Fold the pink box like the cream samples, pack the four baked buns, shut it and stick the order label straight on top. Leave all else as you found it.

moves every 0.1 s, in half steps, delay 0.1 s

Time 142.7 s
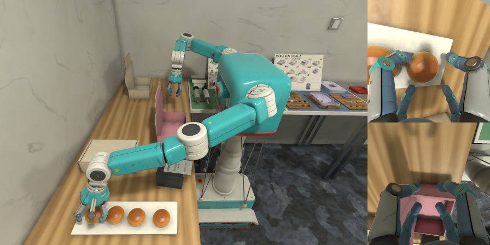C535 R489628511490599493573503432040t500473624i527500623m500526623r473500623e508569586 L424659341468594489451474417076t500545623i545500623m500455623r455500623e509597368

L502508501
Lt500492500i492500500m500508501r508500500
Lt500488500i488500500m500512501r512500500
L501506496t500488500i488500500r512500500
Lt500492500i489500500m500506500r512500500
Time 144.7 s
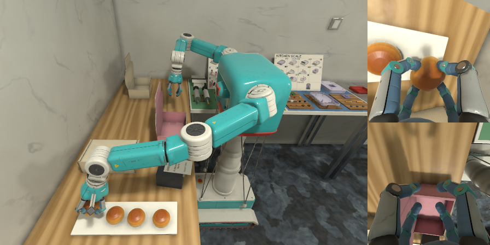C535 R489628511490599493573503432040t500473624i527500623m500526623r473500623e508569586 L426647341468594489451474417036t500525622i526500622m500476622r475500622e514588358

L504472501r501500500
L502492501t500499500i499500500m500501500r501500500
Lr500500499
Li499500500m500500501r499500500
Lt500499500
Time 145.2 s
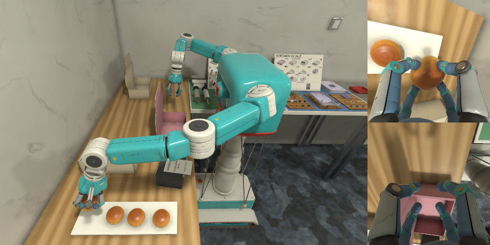C535 R489628511490599493573503432040t500473624i527500623m500526623r473500623e508570586 L426643341468594489451474417037t500526623i527500623m500475623r474500623e515586358

L513496512500502500500i499500500m500501500
L536494533500504500500r501500500
L554490549499506498500
L566490561499508496500i499500500
L576490574502508494500
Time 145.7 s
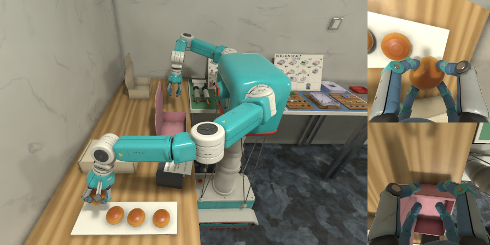C535 R489628510490599493574503432040t500473624i527500623m500526623r473500623e508569586 L434642349468594490448474419038t500526623i527500623m500474623r472500623e524582348

L587490582502510494500
L590488585502512494500e544470469
L591490587502510494500
L589490587502510494500
L590490585502512494500
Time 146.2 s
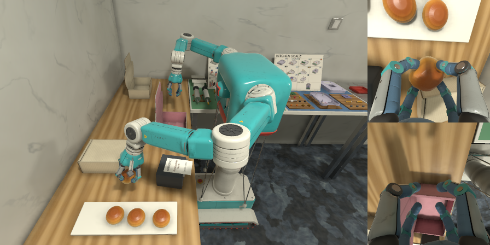C535 R489628511490599493574503432040t500473624i527500623m500526623r473500623e508569586 L457640371472596493440477423038t500526623i528500623m500474623r472500623e535576340

L590488585502512494500
L587490586502510494500
L582490589502508494500
L573492594502508494500
L561494599501508496500e456498531
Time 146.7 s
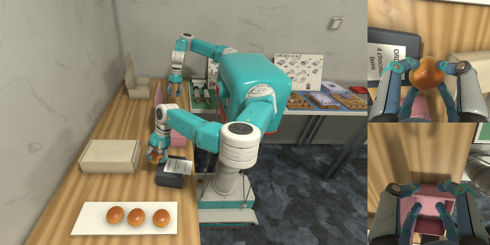C535 R489628511490599493574503432040t500473624i527500623m500526623r473500623e508569586 L480638394476597496433481429038t500526623i528500623m500474623r472500623e535574340

L548494606e439504545
L534494612501502498500
L523496615
L516496617501500498500
L509498617
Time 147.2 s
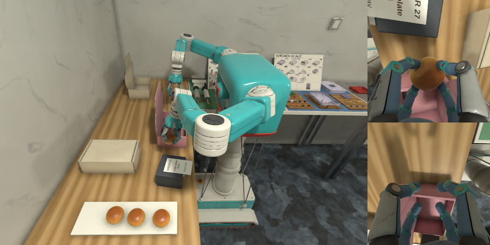C535 R489627510490599493574503432040t500473624i527500623m500526623r473500623e508570586 L489637424478597497430482431038t500526623i528500623m500474623r472500623e515577358

L501500617501500498500
L496502613
L494504613501500498500
L493504610501500498500
L491506608
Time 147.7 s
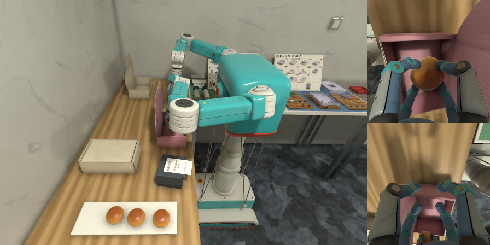C535 R489628511490599493574503432040t500473624i527500623m500526623r473500623e508570586 L489639455479598497430483431038t500526623i528500623m500474623r472500623e500581387

L489516595
L487532573501500502500
L482548547502500507500
L481564524501500511500
L483566508501500511500
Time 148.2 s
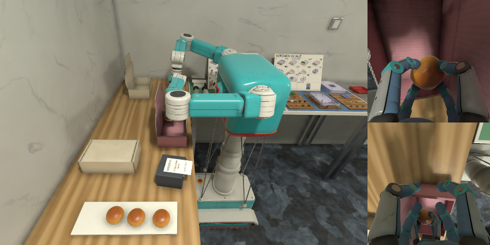C535 R489628511490599493574503432040t500473624i527500623m500526623r473500623e508570586 L484648475477597497430481431038t500526623i528500623m500474623r472500623e498588405

L489560501
L494548500501500504500
L498542499e504518507
L502530501t500501500i500500499m500500499r501500500
L502512499t500506500i505500500m500494500r495500500
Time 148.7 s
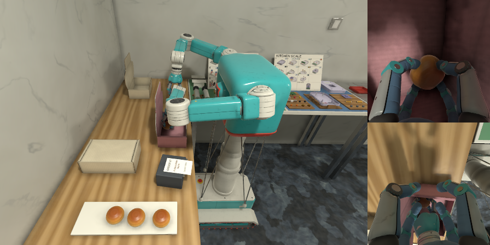C535 R489627511490599493574503432040t500473624i527500623m500526623r473500623e508569586 L481663475472596497431478431038t500526623i528500623m500474623r472500623e499594407

L502502499t500512500i511500500m500488500r489500500
Lt500513500i512500500m500486500r487500500
Lt500510500
hold
hold
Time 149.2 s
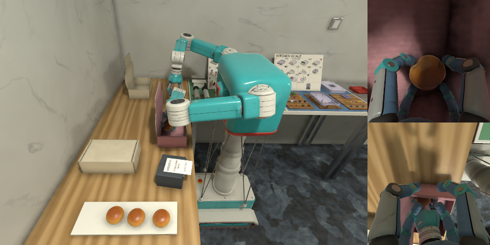C535 R489628511490599493574503432040t500473624i527500623m500526623r473500623e508569586 L482664475472596497431478431066t500540623i539500623m500461623r461500623e499595406

Lm500497500r498500500
Li501500500r498500500
Lr498500500
hold
hold
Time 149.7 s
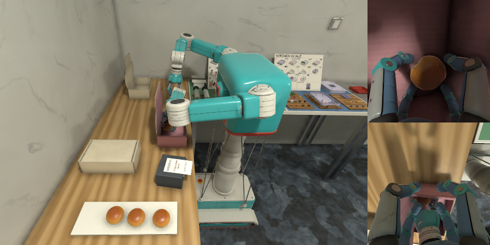C535 R489628511490599493574503432040t500473624i527500623m500526623r473500623e508569586 L482664475472596497431478431069t500541623i541500623m500459623r459500623e499595406

L502468499
L504436499499500498500
L513414500500500494500m500501500
L523410494501500490500t500503500i504500500m500497500r497500500
L525420472501502490500
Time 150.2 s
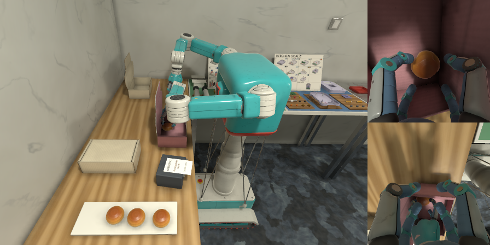C535 R489628511490599493574503432040t500473624i527500623m500526623r473500623e508569586 L483650475475597497431480431070t500541623i541500623m500458623r458500623e498586404

L524436445500502492500t500503500
L520460410500500494500
L516478382501500496500
L513488368503500497500
L511492368
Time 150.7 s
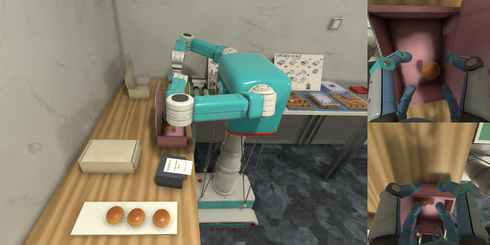C535 R489628511490599493574503432040t500473624i527500623m500526623r473500623e508569586 L489638453481598499429486431076t500544623i545500623m500455623r455500623e503581378

L507492371501500498500
L500492371e577480381
L493496369e586480392
L484498368500500500500e592478406
L474498374
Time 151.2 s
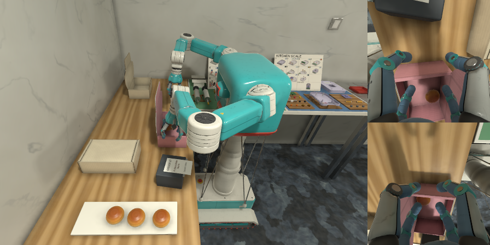C535 R489627511490599493574503432040t500473624i527500623m500526623r473500623e508569586 L489637418482598500429487431076t500545623i545500623m500455623r455500623e525576347

L465500377
L451504382499500502500
L439506386
L431508392499500502500
L426510395499500504500
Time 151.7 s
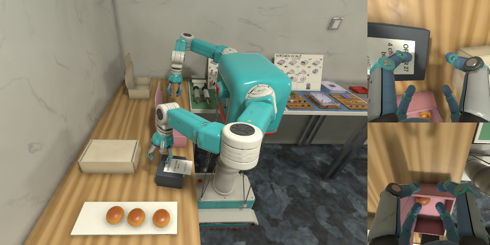C535 R489628511490599493574503432040t500473624i527500623m500526623r473500623e508569586 L476639385482598501429487431076t500545623i545500623m500455623r455500623e539574337

L423510394
L423510394499500504500
L423512394
L425510395499500504500e468520518
L429508402501500504500e459520526
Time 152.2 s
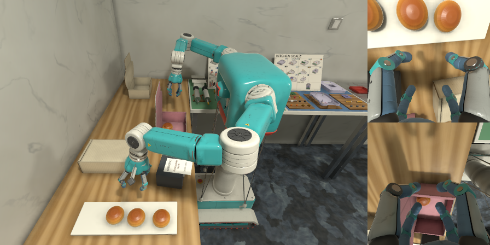C535 R489628511490599493574503432040t500473624i527500623m500526623r473500623e508569586 L455643357480598501429486431076t500545623i545500623m500455623r455500623e534580340

L433508408499500504500
L453506434499500504500
L481500472
hold
L502496499
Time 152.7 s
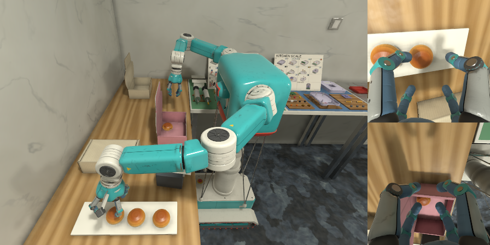C535 R489628511490599493574503432040t500473624i527500623m500526623r473500623e508570586 L443644340478597501430485431076t500545623i545500623m500455623r455500623e527584345

hold
hold
L502518501
L502550499500498500500
L502566499
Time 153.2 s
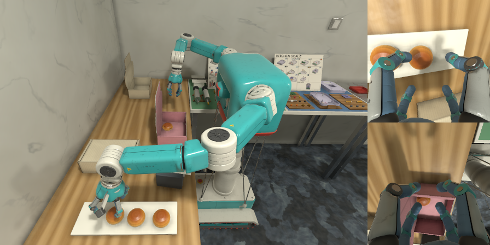C535 R489628511490599493574503432040t500473624i527500623m500526623r473500623e508570586 L443648340477597501430484431076t500545623i545500623m500455623r455500623e526586346

L501558498
L500546500
L502540501
L502528501
hold
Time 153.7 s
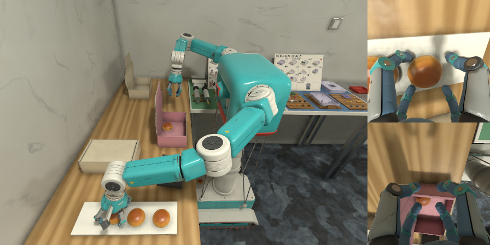C535 R489628511490599493574503432040t500473624i527500623m500526623r473500623e508570586 L443662340478597500430484430076t500545623i544500623m500455623r455500623e525593348

L502506501t500499500i499500500m500501500r501500500
Lt500491500i491500500m500509500r509500500
Lt500488500i488500500m500512500r512500500
L500506500t500488500i488500501m500512501r512500500
Lt500495500i494500501m500510501r505500500
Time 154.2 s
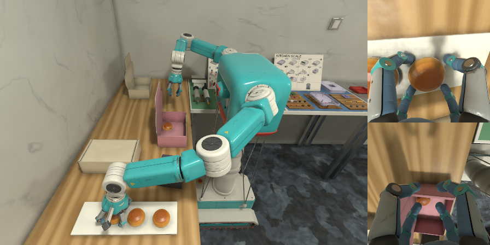C535 R489628511490599493574503432040t500473624i527500623m500526623r473500623e508570586 L443662340478598500430484430060t500536623i537500623m500462623r463500623e525593348

Lt500496500i496500501m500505501r505500500
Lt500499500i498500500m500502500r501500500
Lt500495498i494500498m500505498r507500498
Lt500493498i492500498m500508498r508500498
hold
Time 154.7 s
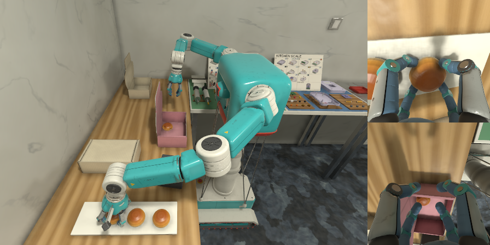C535 R489628511490599493574503432040t500473624i527500623m500526623r473500623e508570586 L443663340478597500430484430046t500529622i531500622m500469622r470500622e525593348

Lm500505499
L502502501i495500499m500504499r505500499
Lt500497499
Lt500498500i498500500m500502500r503500499
Lt500499500i500500501m500501501r501500500
L502484499m500500501
L504460499i501500501r500500501
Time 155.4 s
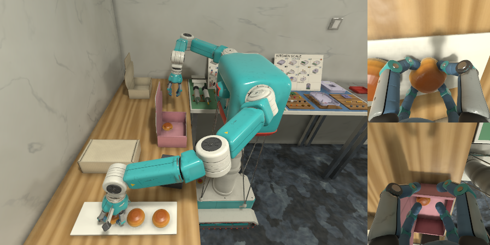C535 R489628511490599493574503432040t500473624i527500623m500526623r473500623e508570586 L443663340477597500430484430040t500526622i527500622m500473622r473500622e525593347

L504438499e508462488
L506430500t500500501m500501500
L506432500m500501500r501500500
L504436501m500501500
L502450501
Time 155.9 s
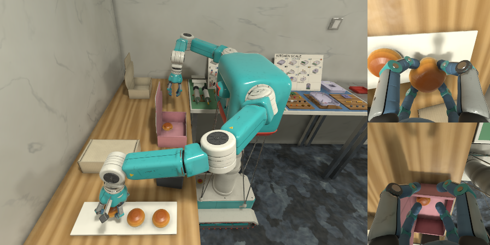C535 R489628511490599493574503432040t500473624i527500623m500526623r473500623e508569586 L444648340477597500430484430043t500527623i529500623m500471623r472500623e528584344

hold
hold
L502498501
Lm500501500
L520494525
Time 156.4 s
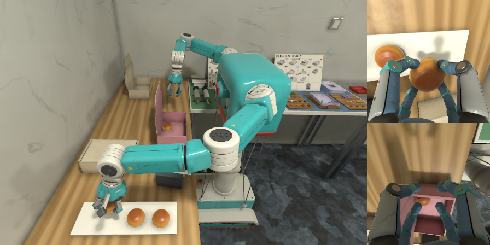C535 R489628511490599493574503432040t500473624i527500623m500526623r473500623e508569586 L444644340477597500430484430043t500527624i529500623m500471623r472500623e528583344

L548490564
L569486591
L577484602
L576486603e534470483
L574488603
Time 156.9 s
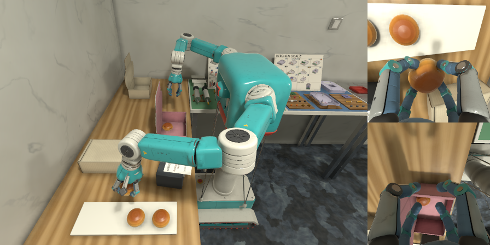C535 R489628511490599493574503432040t500473624i527500623m500526623r473500623e508570586 L458641360477597500431484430043t500527624i529500623m500471623r472500623e539576337

L574488603
L576486603501500498500
L574488603
R502498501 L570488604
L562490608
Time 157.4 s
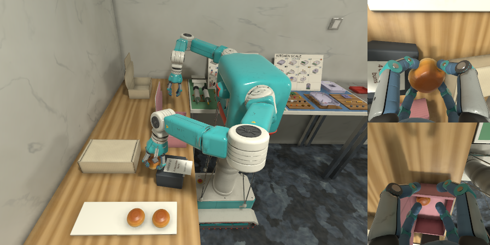C535 R489628511490599493574503432040t500473624i527500623m500526623r473500623e508570586 L478639387477597500431484430043t500527624i529500623m500471623r472500623e540574337

L553490611
L541492616
L530494619e414514567
L521498621e409512582
L513500620501500498500
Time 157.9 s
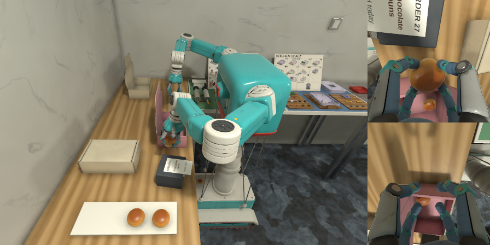C535 R489627511490599493574503432040t500473624i527500623m500526623r473500623e508569586 L489637418478597500430484430043t500527624i529500623m500471623r472500623e520577352

L503504620
L489506616501500498500
L482518599
L478532577502500501500
L477550550503500505500
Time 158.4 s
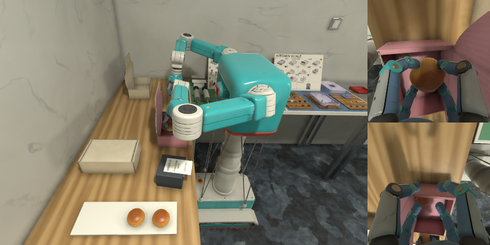C535 R489628511490599493574503432040t500473624i527500623m500526623r473500623e508569586 L487641448479598500430485430043t500527624i529500623m500471623r472500623e503583378

L476566524502500509500
L481570509501500511500
L487562502
L494550500501500504500
L498542499
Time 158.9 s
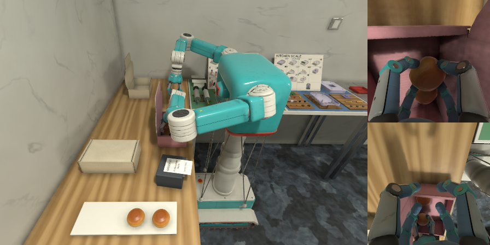C535 R489628511490599493574503432040t500473624i527500623m500526623r473500623e508569586 L481658453473596500431481430043t500527624i529500623m500471623r472500623e503594382

L502528499t500500499i501500501m500500499r500500499
L502512499t500506500i505500501m500495500r495500500
Lt500512500i510500500m500490500r489500500
Lt500512500i511500500m500489500r488500500
Lm500492500
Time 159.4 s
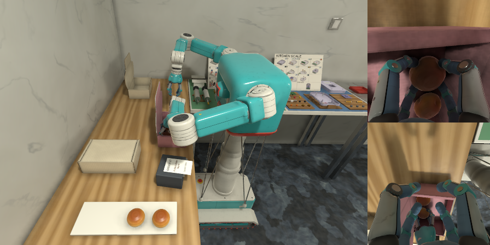C535 R489628511490599493574503432040t500473624i527500623m500526623r473500623e508569586 L481664453472596501431481430057t500535623i535500623m500465623r466500623e503597382

Lt500504500
Lr497500500
Lr498500500
Lr499500500
L502498501
